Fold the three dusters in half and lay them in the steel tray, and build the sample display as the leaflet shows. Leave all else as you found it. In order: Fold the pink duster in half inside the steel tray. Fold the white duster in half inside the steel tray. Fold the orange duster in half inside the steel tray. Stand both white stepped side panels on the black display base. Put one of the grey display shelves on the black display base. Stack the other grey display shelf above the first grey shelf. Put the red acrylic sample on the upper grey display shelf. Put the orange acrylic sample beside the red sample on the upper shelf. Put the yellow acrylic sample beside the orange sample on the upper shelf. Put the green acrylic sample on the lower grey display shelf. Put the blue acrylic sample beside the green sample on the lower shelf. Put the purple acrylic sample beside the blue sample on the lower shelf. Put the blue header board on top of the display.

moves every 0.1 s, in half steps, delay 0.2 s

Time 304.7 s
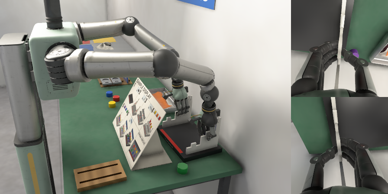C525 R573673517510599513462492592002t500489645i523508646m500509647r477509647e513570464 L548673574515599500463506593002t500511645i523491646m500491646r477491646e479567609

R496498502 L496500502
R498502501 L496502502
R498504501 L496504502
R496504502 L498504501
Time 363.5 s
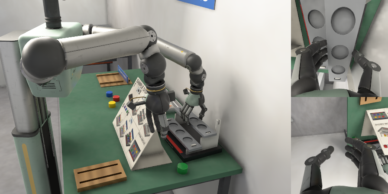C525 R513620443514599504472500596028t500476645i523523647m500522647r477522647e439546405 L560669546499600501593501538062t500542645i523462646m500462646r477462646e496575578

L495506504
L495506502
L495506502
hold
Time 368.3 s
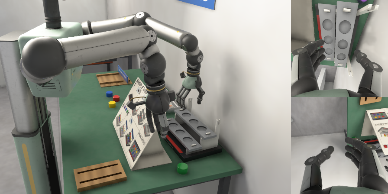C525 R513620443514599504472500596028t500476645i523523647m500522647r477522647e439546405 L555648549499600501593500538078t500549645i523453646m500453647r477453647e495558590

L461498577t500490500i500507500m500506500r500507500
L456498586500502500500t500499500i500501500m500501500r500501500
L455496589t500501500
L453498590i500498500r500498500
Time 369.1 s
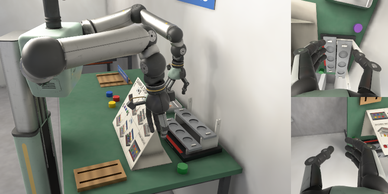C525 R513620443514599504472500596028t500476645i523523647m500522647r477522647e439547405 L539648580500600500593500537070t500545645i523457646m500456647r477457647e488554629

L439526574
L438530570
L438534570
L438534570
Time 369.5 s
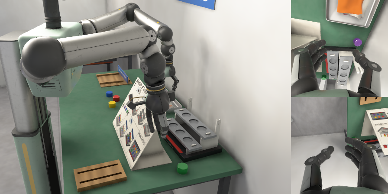C525 R513620443514599504472500596028t500476645i523523647m500522647r477522647e439547405 L528652596500600500593500536071t500545645i523457646m500456647r477457647e479555646

L438532570
L437532569e445520554
L437532569
L437532569
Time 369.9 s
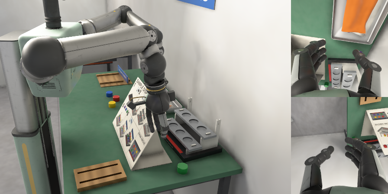C525 R513620443514599504472500596028t500476645i523523647m500522647r477522647e440547405 L514659611500600500593500536071t500545645i523457646m500456647r477457647e467560661

L434530568
L432526564
L427524562
L423522557
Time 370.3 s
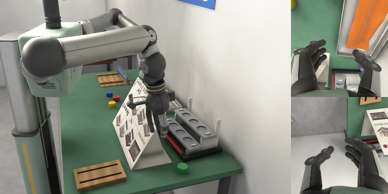C525 R513620443514599504472500596028t500476645i523523647m500522647r477522647e440547405 L501666626500600500593500536071t500545645i523457646m500456647r477457647e452566673

L418518555
L420516552
L418518551
Re503496503 L418516551e397530510
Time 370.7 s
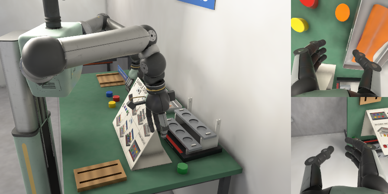C525 R513620443514599504472500596028t500476645i523523647m500522647r477522647e440547405 L485671638500600500593500536071t500545645i523457646m500456647r477457647e431575682

L416518552e398510503
L414520553e403494496
L425518543e420482493
L439516535e439478491
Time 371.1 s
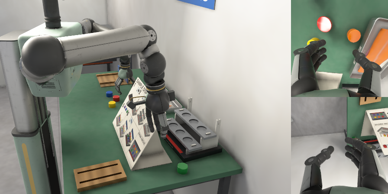C525 R513620443514599504472500596028t500476645i523523647m500522647r477522647e440546405 L467676649500600499593500536071t500545645i523457646m500456647r477457647e407582684

L455512523e458484490
L471508513
L485504505
hold
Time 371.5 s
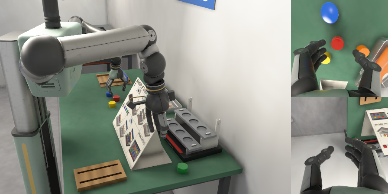C525 R513619443514599504472500596028t500476645i523523647m500522647r477522647e440546405 L454679657500600500593500536071t500545645i523457646m500456647r477457647e391578682

hold
hold
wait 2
L501500497
hold
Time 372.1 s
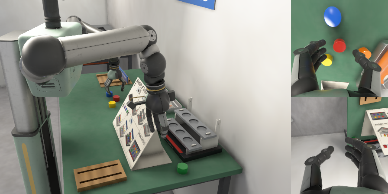C525 R513620443514599504472500596028t500476645i523523647m500522647r477522647e440546405 L452680658500600500593500536071t500545645i523457646m500456647r477457647e389578682

hold
L499498498
hold
hold
L497506499
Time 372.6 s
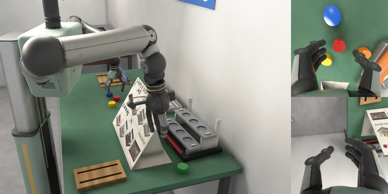C525 R513620443514599504472500596028t500476645i523523647m500522647r477522647e440546405 L452680657500600500593500536071t500545645i523457646m500456647r477457647e390578682

L498514496
L498524495
L498530495
L498530496
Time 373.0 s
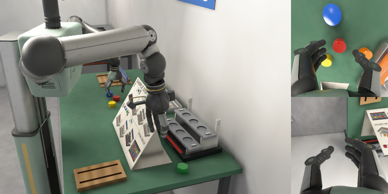C525 R513620443514599504472500596028t500476645i523523647m500522647r477522647e440546405 L452682657500600500593500536071t500545645i523457646m500456647r477457647e391578682

L500528500
L497524499
L497518499
L497508499
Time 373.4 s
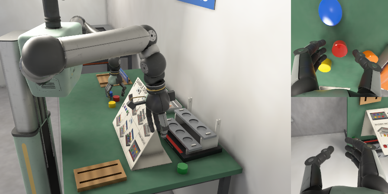C525 R513620443514599504472500596028t500476645i523523647m500522647r477522647e440546405 L453689656500600500593500536071t500545645i523457646m500456647r477457647e395578683

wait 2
Lt500497500i500503500m500503500r500503500
Lt500494500i500506500m500506500r500506500
Lt500490500i500510500m500509500r500510500
Lt500489500i500511500m500511500r500511500
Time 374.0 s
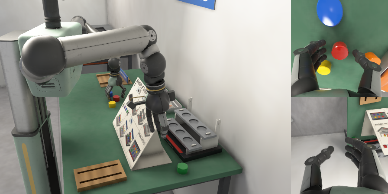C525 R513620443514599504472500596028t500476645i523523647m500522647r477522647e440546405 L452691656500600500593500536070t500545645i523457646m500457647r477457647e396579683

Lt500488500i500512500m500512500r500512500
Lt500488500i500512500m500512500r500512500
Li500507500m500507500r500507500
Lt500497499i500500499m500501500r500500499
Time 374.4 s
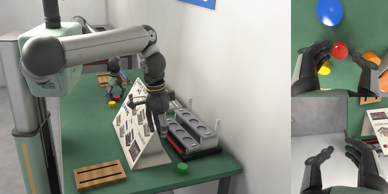C525 R513620443514599504472500596028t500476645i523523647m500522647r477522647e440546405 L452691656500600500593500536049t500534645i523468647m500468647r477468647e396579683

Lt500493497i500500499m500503498r500500499
Lt500489496i500503499m500507498r500503499
hold
Lt500490498i500505500m500511498r500505500
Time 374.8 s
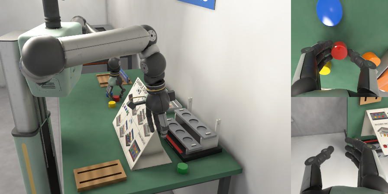C525 R513620443514599504472500596028t500476645i523523647m500522647r477522647e440546405 L453691656500600500593500536041t500530645i523474646m500471647r477474646e396579683

Li500504499m500513497r500504499
Lt500490498
Lt500489498i500502500m500514497r500503499
hold
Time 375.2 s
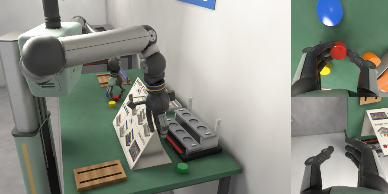C525 R513620443514599504472500596028t500476645i523523647m500522647r477522647e440546405 L452691656500600500593500536039t500527644i523478646m500469647r477478646e396579683

hold
hold
hold
hold
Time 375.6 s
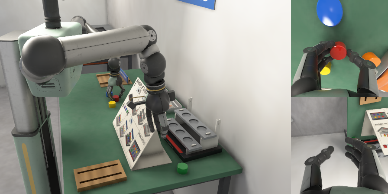C525 R513620443514599504472500596028t500476645i523523647m500522647r477522647e440546405 L452691656500600500593500536039t500527645i523480646m500470647r477479645e396579683

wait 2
L497494499
L497486499i500502499m500515497
L500472500
L504462498
L513456494e499504498
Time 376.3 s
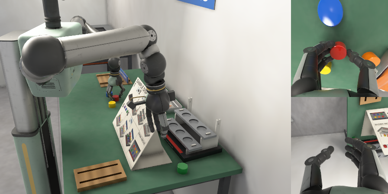C525 R513620443514599504472500596028t500476645i523523647m500522647r477522647e440546405 L452690656500600500593500536039t500527645i523480646m500470647r477479645e395578683

L524454489e517508499
L542460481e543506507
L559466471e572504509
L571470459e591508507
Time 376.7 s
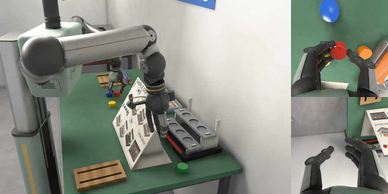C525 R513620443514599504472500596028t500476645i523523647m500522647r477522647e440546405 L454682656500600500593500536039t500527645i523480645m500470647r477479645e394579683

L576474454
L580476448
L577478447
L578478445
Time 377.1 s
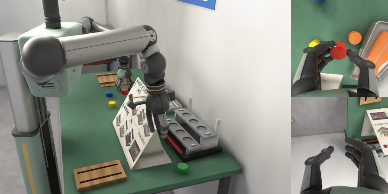C525 R513620443514599504472500596028t500476645i523523647m500522647r477522647e440546405 L470674648500600500593500536039t500527645i523480645m500470647r477479645e412580684

L579478446
L575476444e601490471
Re503496503 L574476440e600476463
L568476436e595462457
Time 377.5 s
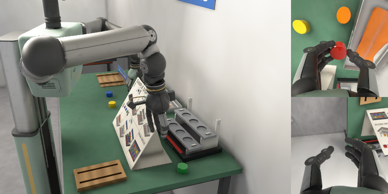C525 R513620443514599504472500596028t500476645i523523647m500522647r477522647e440546405 L487670637500600500593500536039t500527645i523480645m500470647r477479645e433580681

L563472431e591454449
L558470430e584444444
L558470425e583442436
L555470429e572456436
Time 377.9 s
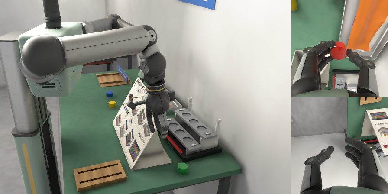C525 R513620443514599504472500596028t500476645i523523647m500522647r477522647e440546405 L503665623500600500593500536039t500527645i523480645m500470647r477479645e454573672

L556472426e567466434
L554472427e563470427
L555470424e559464422
L554472425e554472420
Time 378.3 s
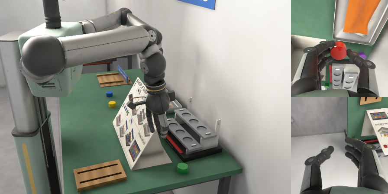C525 R513620443514599504472500596028t500476645i523523647m500522647r477522647e439546405 L516659607500600500593500536039t500527645i523480645m500470647r477479645e470562659

L555474424e549482420
L552480426e546494422
L548484427e541498422
L546492426e538500419
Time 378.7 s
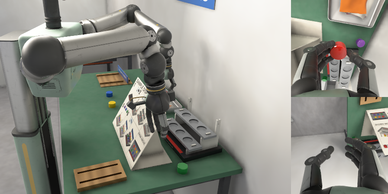C525 R513620443514599504472500596028t500476645i523523647m500522647r477522647e439546405 L527654593500600500593500536039t500527645i523480645m500470647r477479645e482556642

L542498428
L539502432
L539506436
L537512450
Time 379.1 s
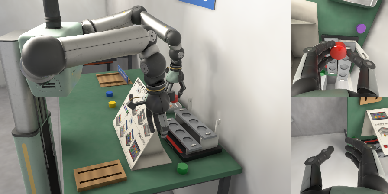C525 R513620443514599504472500596028t500476645i523523647m500522647r477522647e439546405 L539652575500600500593500536039t500527645i523480645m500470647r477479645e490556625

L532518468
L530522484
L526528495
L522526501
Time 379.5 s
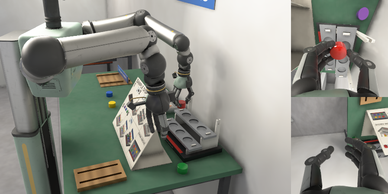C525 R513620442514599504472500596028t500476645i523523647m500522647r477522647e439546405 L548655563500600501593500536039t500527645i523480645m500470647r477479645e495560610

L518524501
L513516500
L507508501
hold
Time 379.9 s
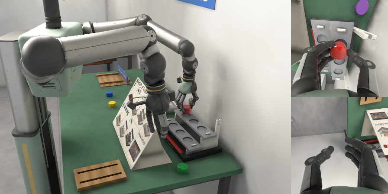C525 R513620443514599504472500596028t500476645i523523647m500522647r477522647e439546405 L553660562500600500593500536039t500527645i523480645m500470647r477479645e496564604

L497500503
hold
hold
hold
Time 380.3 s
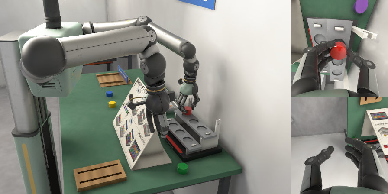C525 R513620443514599504472500596028t500476645i523523647m500522647r477522647e439546405 L555662562500600500593500536039t500527645i523480645m500470647r477479645e497565603

hold
hold
L495496504
hold
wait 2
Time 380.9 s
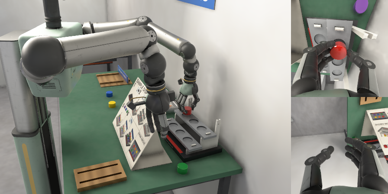C525 R513620443514599504472500596028t500476645i523523647m500522647r477522647e439546405 L555662562500600500593500536039t500527645i523480645m500470647r477479645e496565603

L496502502
L496506502
L495508504
L495510504
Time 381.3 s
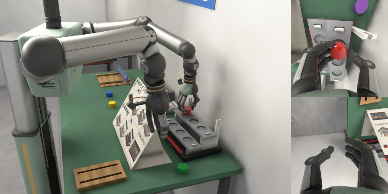C525 R513620443514599504472500596028t500476645i523523647m500522647r477522647e439546405 L554663562500600500593500536039t500527645i523480645m500470647r477479645e496565603

L495510504
L496510502
L496508502
L496506502
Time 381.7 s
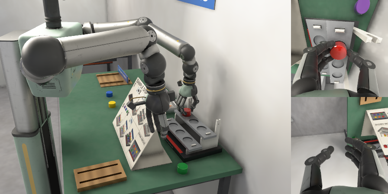C525 R513620443514599504472500596028t500476645i523523647m500522647r477522647e439546405 L554665563500600500593500536039t500527645i523480645m500470647r477479645e497567603

hold
hold
L499498503
hold
hold
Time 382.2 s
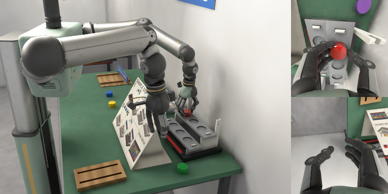C525 R513620443514599504472500596028t500476645i523523647m500522647r477522647e439546405 L554666562500600500593500536039t500527645i523480645m500470647r477479645e497568603

Lt500492498m500512497r500501500
L496498502t500497499i500501500m500504499
Lt500501500i500499500m500499500r500499500
hold
Lt500501500i500498500m500499500r500499500
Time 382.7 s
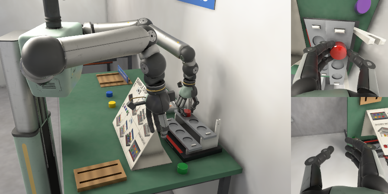C525 R513620443514599504472500596028t500476645i523523647m500522647r477522647e439546405 L554666562500600500593500536040t500527645i523480645m500469647r477478646e497568603

Lt500501500m500499500r500498500
Lt500503500i500497500m500497500r500496500
Lt500507500i500491501m500494500r500491501
Lt500510500i500486501m500492500r500488501
Lt500510500i500485501m500492500r500488501
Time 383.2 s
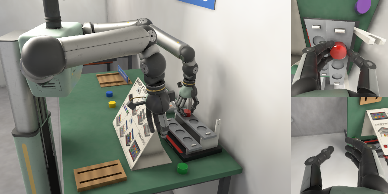C525 R513620443514599504472500596028t500476645i523523647m500522647r477522647e439546405 L554666562500600500593500536044t500529645i523478645m500467647r477476646e497568603

Lm500495499r500491500
Lm500499499
Lm500501500
Lm500502500
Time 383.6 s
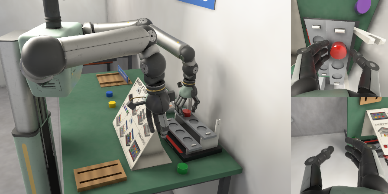C525 R513620443514599504472500596028t500476645i523523647m500522647r477522647e439546405 L554666562500600500593500536062t500539645i523464646m500459647r477464647e497568603

hold
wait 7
L496490502
L496482502
L497472503
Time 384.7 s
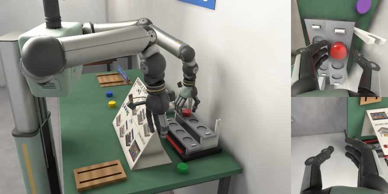C525 R513620443514599504472500596028t500476645i523523647m500522647r477522647e439546405 L554666562500600500593500536062t500540645i523462646m500460646r477461646e497568603

L497466503
L497470503
L496478502
hold
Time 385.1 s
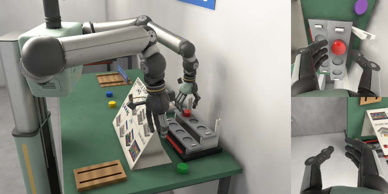C525 R513620443514599504472500596028t500476645i523523647m500522647r477522647e439546405 L554660562500600500593500536062t500540645i523462646m500460646r477461646e496565604

hold
hold
L490492502t500504500i500496500m500497500r500497500
L481486502t500505500i500495500m500496500r500495500
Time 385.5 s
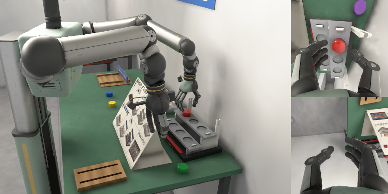C525 R513620443514599504472500596028t500476645i523523647m500522647r477522647e439546405 L554658562500600500593500536062t500540645i523462646m500460646r477461646e496563604

L470478507
L459474516
L451474531e487476552
L446478546e480476566
